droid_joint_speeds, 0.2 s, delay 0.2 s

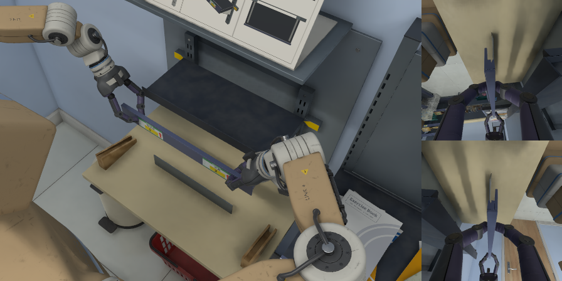R joints 110 38 -111 90 -49 30 -28, 469 -164 1010, 7 54 -84, -100 0 -8, 5, tips 0 -12 144, 0 10 144. L joints 110 37 -111 89 -48 30 -27, 471 154 1010, 6 -55 -83, 100 0 8, 5, tips 0 10 144, 0 -11 145. Torso joints 504. Camera 3 -418 1811, 51 36 -78, 59 -80 2

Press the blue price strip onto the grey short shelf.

[0.01, -0.46, -0.20, -0.92, -0.06, 0.47, -0.35, 1.00, 0.000, 0.000, 0.000, 0.000, 0.000, 0.000, 0.00, -0.43, -0.20, -0.88, -0.05, 0.46, -0.33, 1.00, 0.000, 0.000, 0.000, 0.000, 0.000, 0.000, 0.000]
